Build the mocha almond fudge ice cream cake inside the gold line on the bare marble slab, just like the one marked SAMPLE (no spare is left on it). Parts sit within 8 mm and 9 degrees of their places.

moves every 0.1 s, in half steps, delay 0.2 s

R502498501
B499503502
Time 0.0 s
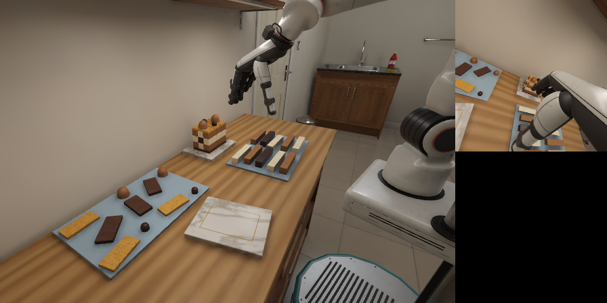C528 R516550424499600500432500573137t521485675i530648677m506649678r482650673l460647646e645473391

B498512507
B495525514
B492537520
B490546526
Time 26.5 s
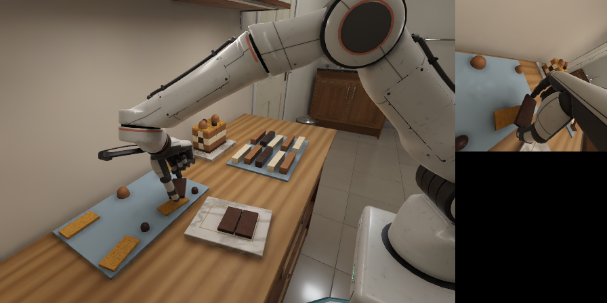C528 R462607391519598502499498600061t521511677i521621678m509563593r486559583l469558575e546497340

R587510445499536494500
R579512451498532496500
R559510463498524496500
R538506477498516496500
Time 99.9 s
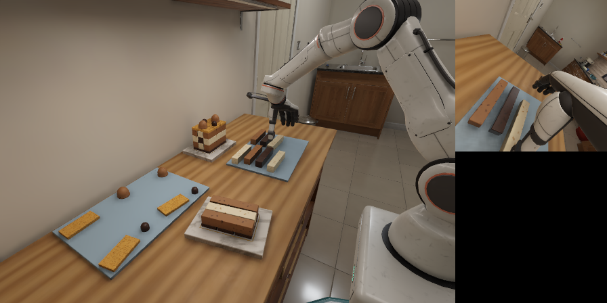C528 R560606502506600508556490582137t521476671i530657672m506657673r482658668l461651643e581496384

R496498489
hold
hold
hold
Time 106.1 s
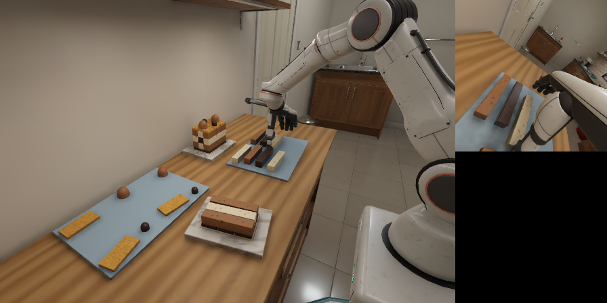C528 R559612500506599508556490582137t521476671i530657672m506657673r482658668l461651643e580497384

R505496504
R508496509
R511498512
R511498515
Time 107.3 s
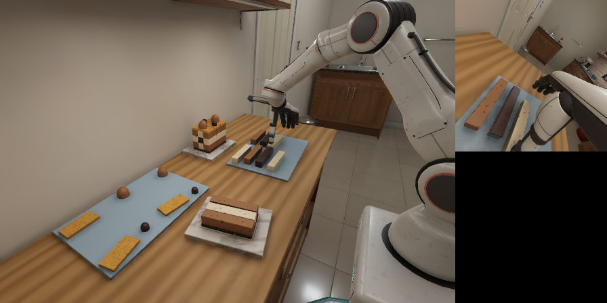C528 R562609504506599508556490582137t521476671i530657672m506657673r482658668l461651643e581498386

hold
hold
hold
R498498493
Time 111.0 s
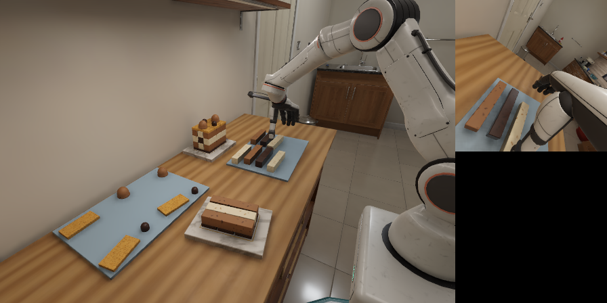C528 R561606504505600508556491582137t521476671i530657672m506657673r482658668l461651643e582497385

R488496477
R489498478
R494498485
R498498493
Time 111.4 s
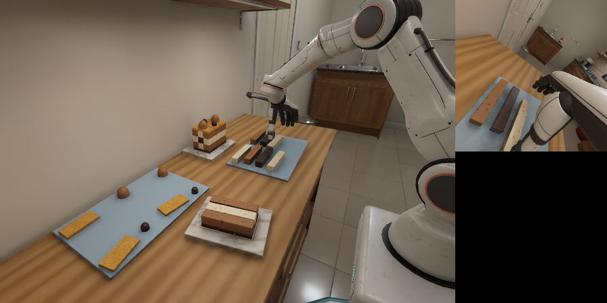C528 R559606501505600508556490582137t521476671i530657672m506657673r482658668l461651643e581496383

hold
hold
R501516498
R501532498501500498500
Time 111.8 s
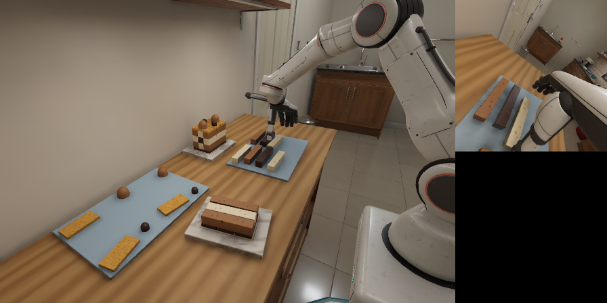C528 R558606500505600508556490582137t521476671i530657672m506657673r482658668l461651643e581496383

R501528498
R500510497
R501500498
R503498500
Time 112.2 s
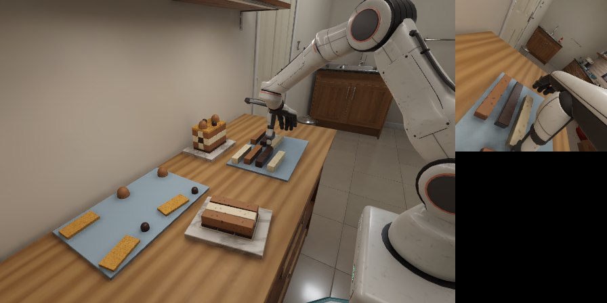C528 R558612500506599508556490582137t521476671i530657672m506657673r482658668l461651643e580498385

R504498501
R505498504
R508498509
R511498512
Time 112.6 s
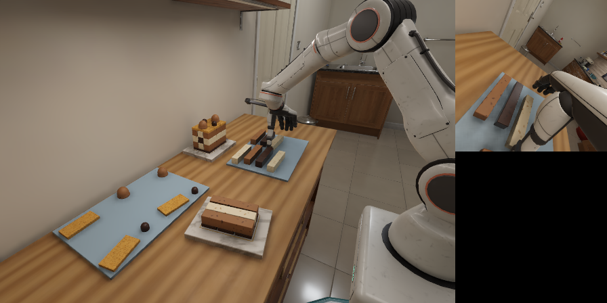C528 R559612501506599508556490582137t521476671i530657672m506657673r482658668l461651643e580498385

R511496515
R511498515
R509498508
R503496500
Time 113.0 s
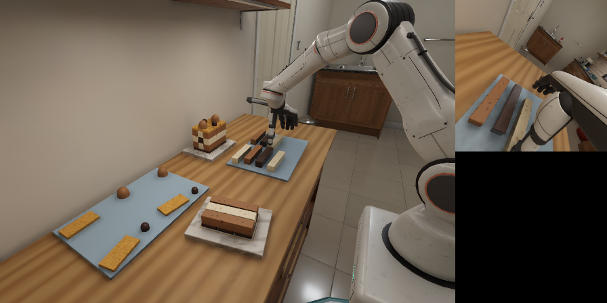C528 R561612504506599508556490582137t521476671i530657672m506657673r482658668l461651643e580499387

R500490497
R500484497
R503474497
R503470497
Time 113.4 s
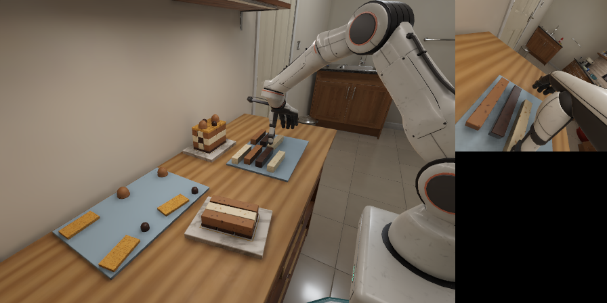C528 R561610504506599508556490582137t521476671i530657672m506657673r482658668l461651643e581499387

R501476498
hold
hold
hold
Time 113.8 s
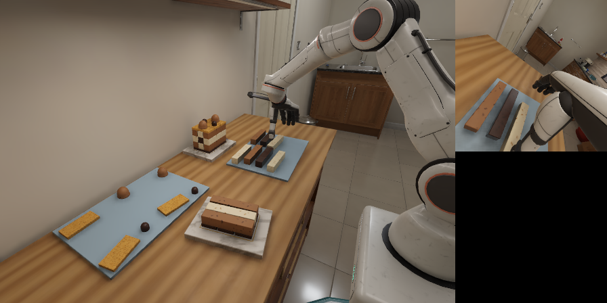C528 R561606504506599508556490582137t521476671i530657672m506657673r482658668l461651643e581497385

R496502492499500502500
R491504485496500505500
R487508479493500505500
R484510476492500506500
R484510479492500506500
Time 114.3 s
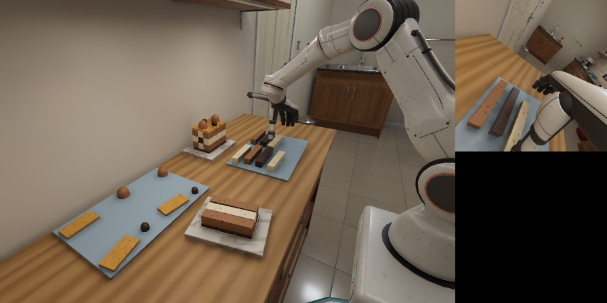C528 R560607503504600506556492583137t521476671i530657672m506657673r482658668l461651643e581497385

R490506484493500505500
hold
R499498494
hold
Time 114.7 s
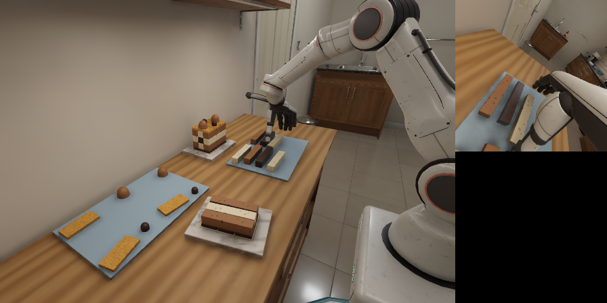C528 R557609499500600501556499583137t521476671i530657672m506657673r482658668l461651643e581497385

hold
R503494500501500498500
R504490501505500497500
R507486501508498496500
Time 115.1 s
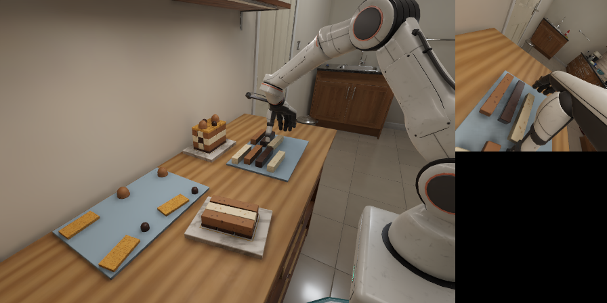C528 R557609498501600501556499583137t521476671i530657672m506657673r482658668l461651643e581497384

R507484501509498495500
R507486501507500495500
R503490500505500497500
R503494500
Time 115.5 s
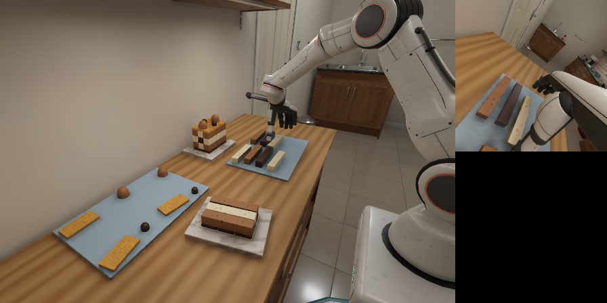C528 R558607499504600507555492583137t521476671i530657672m506657673r482658668l461651643e581496383

R501496498501500498500
hold
hold
R503516497
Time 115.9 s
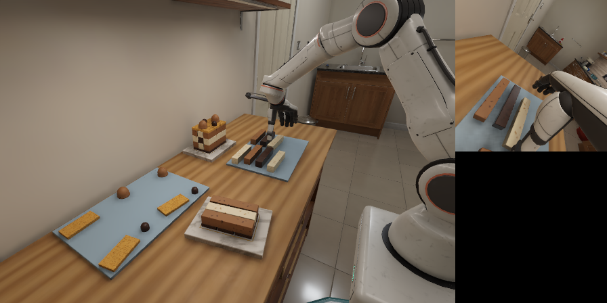C528 R558606500505600508555490583137t521476671i530657672m506657673r482658668l461651643e581495383

R501534496501502498500
R501530496
R500512497
hold
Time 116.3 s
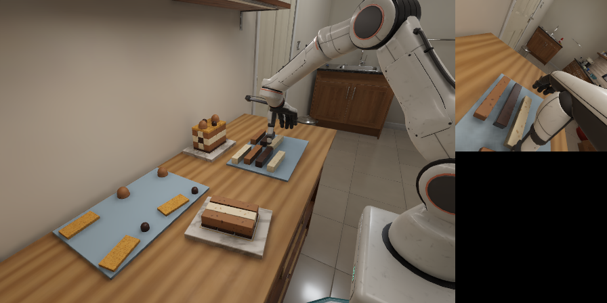C528 R558611500506599508556489582137t521476671i530657672m506657673r482658668l461651643e580497384

R504498498
R504498501
R506498505
R508498509
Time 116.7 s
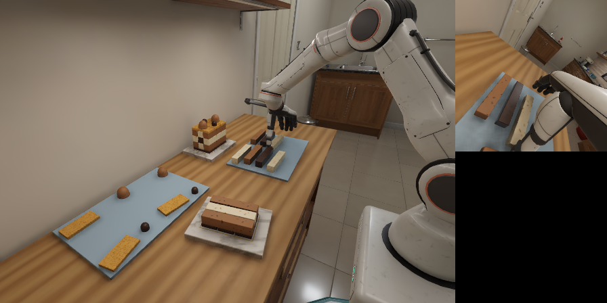C528 R559612500506599508556490582137t522476671i530657672m506657673r482658668l461651643e580498385

R511498512
R511498515
R511498515
R508498506
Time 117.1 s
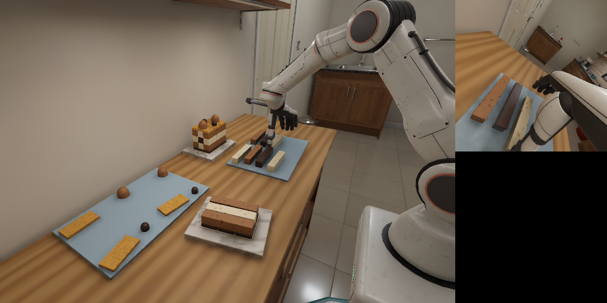C528 R560612502506599508556490582137t522476671i530657672m506657673r482658668l461651643e580499386

R504496501
R501492498
R501486498
R500474497
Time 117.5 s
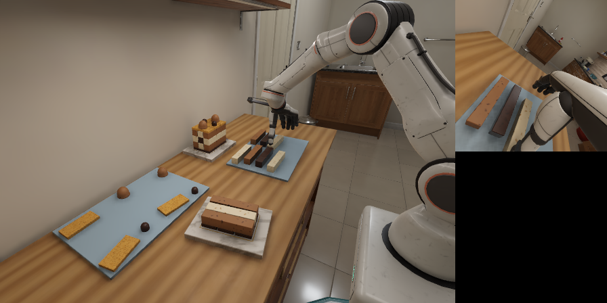C528 R562612504506599508556490582137t522476671i530657672m506657673r482658668l461651643e581499387

R500468497
R500476497
hold
hold
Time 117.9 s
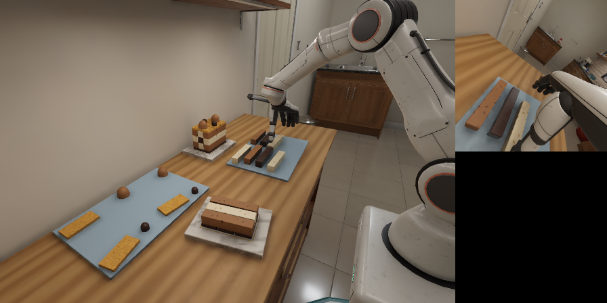C528 R561607504506599509556489582137t522476671i530657672m506657673r482658668l461651643e581497385

hold
R498496490
R491496482
R489496478499498502500
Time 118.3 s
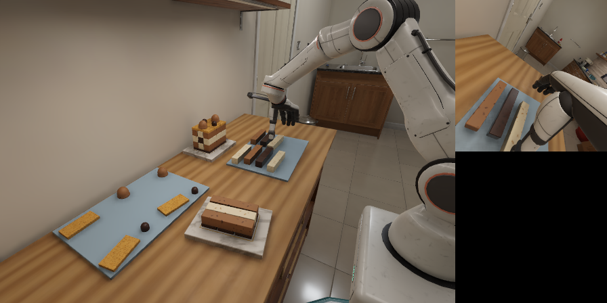C528 R561606503506599509556489582137t522476671i530657672m506657673r482658668l461651643e581497385

R488496480
R493496486
hold
hold
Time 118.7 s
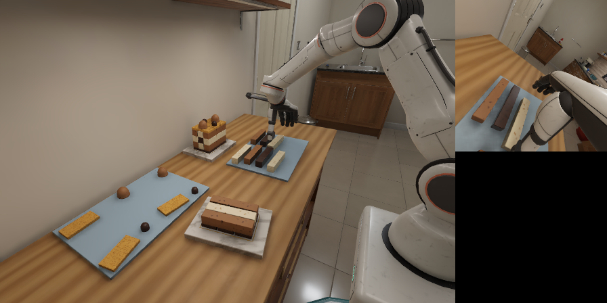C528 R559606500506599508555490583137t522476671i530657672m506657673r482658668l461651643e581495383

hold
R500518497
R500534497
R500528497
R500510497
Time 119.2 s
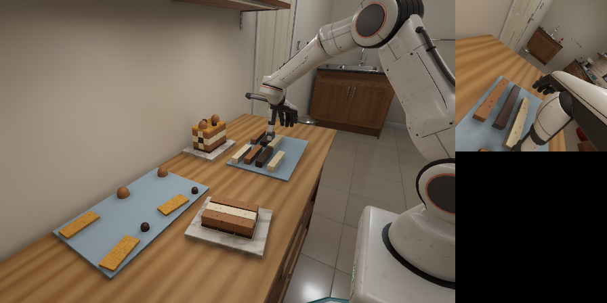C528 R558609500506600508555490583137t522476671i530657672m506657673r482658668l461651643e580497384

R503502497
hold
R504498501
R505496504
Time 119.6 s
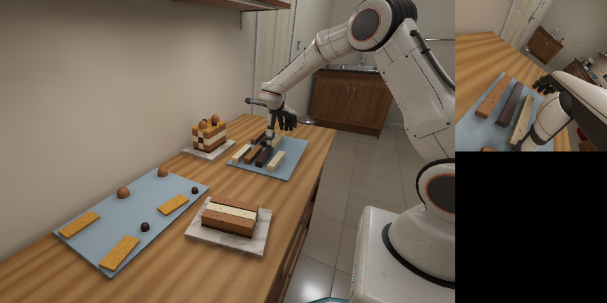C528 R558612500506600508555490583137t522476671i530657672m506657673r482658668l461651643e580497385

R506498505
R508498509
R508496509
R508496509
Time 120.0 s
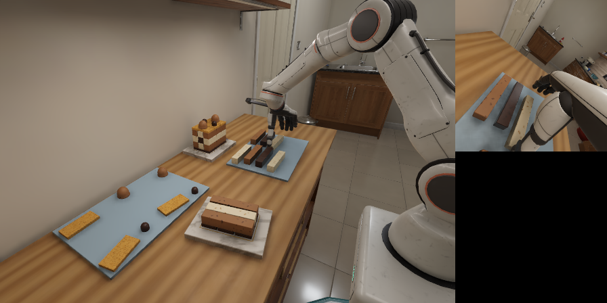C528 R559612501506600508555490583137t522476671i530657672m506657673r482658668l461651643e580498386

hold
R503496500
R501490498503502500500
R501486498
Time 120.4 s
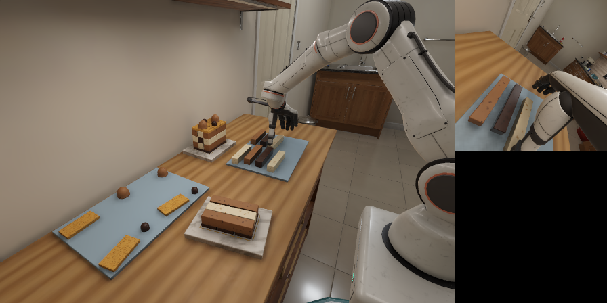C528 R561612503505600508555491583137t522476671i530657672m506657673r482658668l461651643e581499386

R501476496500500500500
R501468496
R501474498
hold
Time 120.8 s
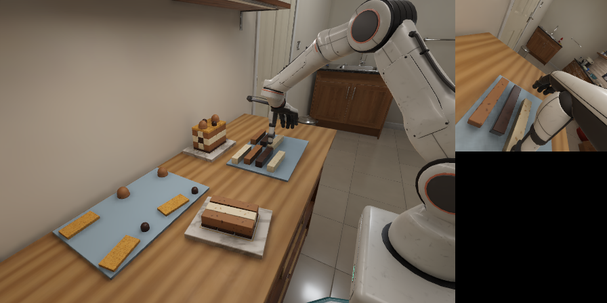C528 R561608503506599508556490582137t522476671i530657672m506657673r482658668l461651643e581497385

hold
hold
R498498490
R494498485
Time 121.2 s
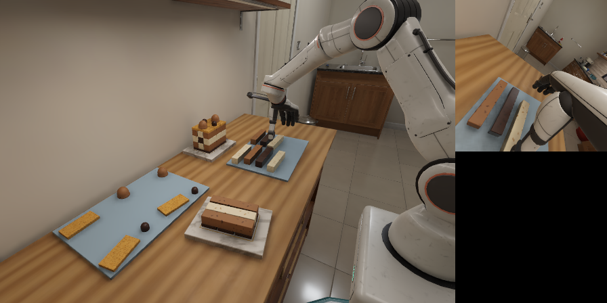C528 R561606503506599508556490582137t522476671i530657672m506657673r482658668l461651643e581497384

R491496482
R491496485
R495496491
R499498494
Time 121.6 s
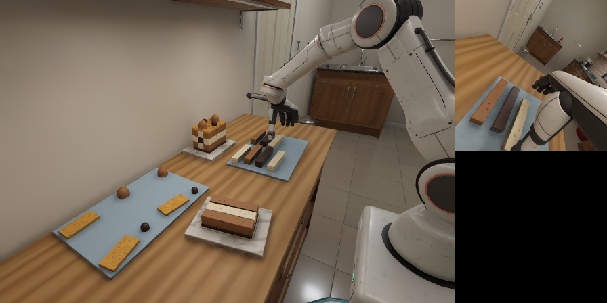C528 R559606500506599508556490582137t522476671i530657672m506657673r482658668l461651643e581496383

hold
hold
R501516498
R501532498500498500500
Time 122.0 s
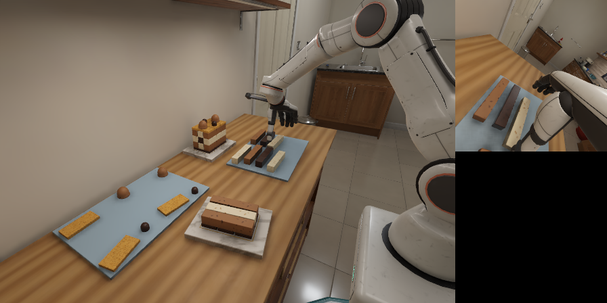C528 R559606500506599508556490582137t522476671i530657672m506657673r482658668l461651643e581495383

R503528497
R501510498
hold
R501500498
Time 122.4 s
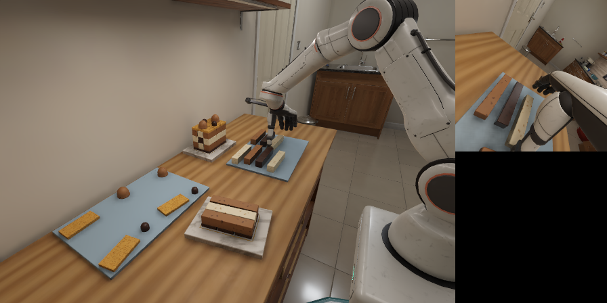C528 R559612500506599508555490583137t522476671i530657672m506657673r482658668l461651643e580497384

R503498500
R506498502
R508498506
R508498509
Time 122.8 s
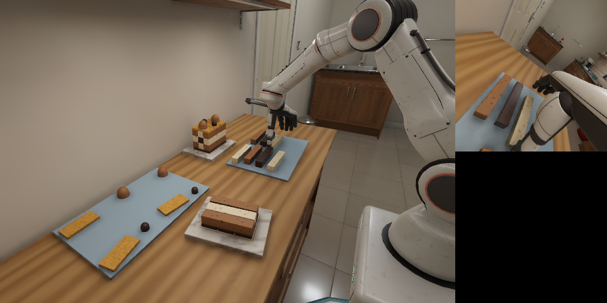C528 R559612500506599508555490583137t522476671i530657672m506657673r482658668l461651643e580498385

R508496509
R506496508
R505496504
R503496500
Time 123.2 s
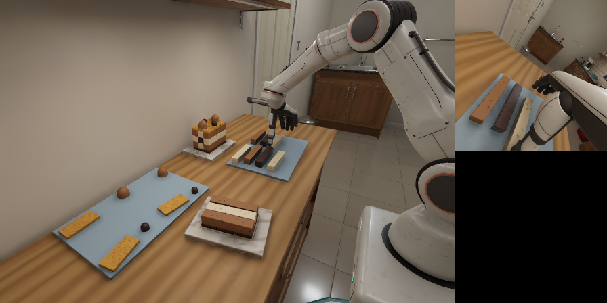C528 R561612503505600508555490583137t522476671i530657672m506657673r482658668l461651643e581498386

R501492498
R501486498
R501474498
R501468498
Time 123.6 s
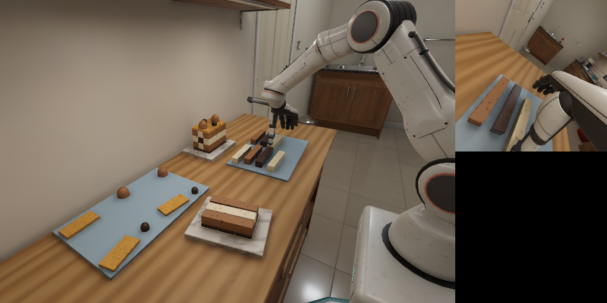C528 R561610503506599508555490583137t522476671i530657672m506657673r482658668l461651643e581498386

R503476497
hold
hold
hold
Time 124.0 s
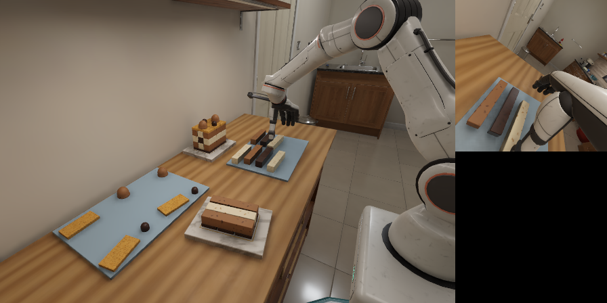C528 R561606503506599508555490583137t522476671i530657672m506657673r482658668l461651643e582497384

R497496485
R493494468499500502500
R487492443
R483490421496498502500
R478492404495498503500
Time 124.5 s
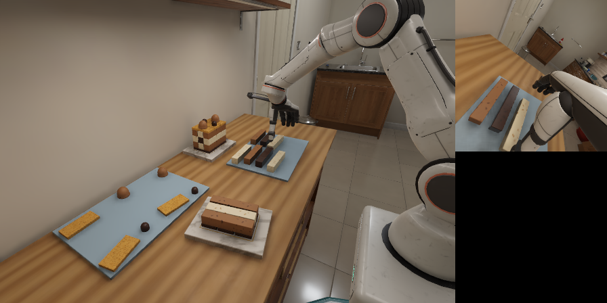C528 R560606499505600508555491583137t522476671i530657672m506657673r482658668l461651643e582493380

R477496396495498503500
R477504393493498502500
R477510393493496502500
R479516400493496502500
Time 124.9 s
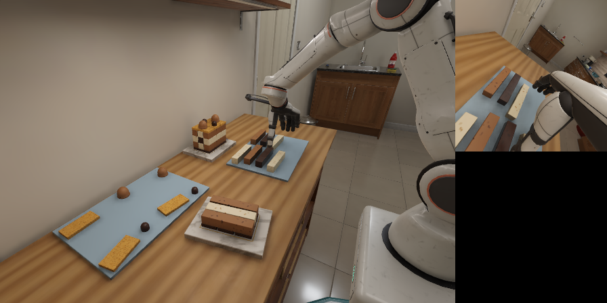C528 R554605478503600506554493584137t522476671i530657672m506657673r482658668l461651643e583485368

R482518412493498502500
R488516439493500502500
R493510461
R497504482
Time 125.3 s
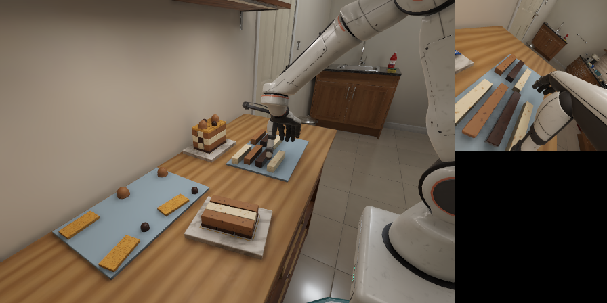C528 R549608457501600503552497585137t522476671i530657672m506657673r482658668l461651643e584481359

hold
hold
hold
hold
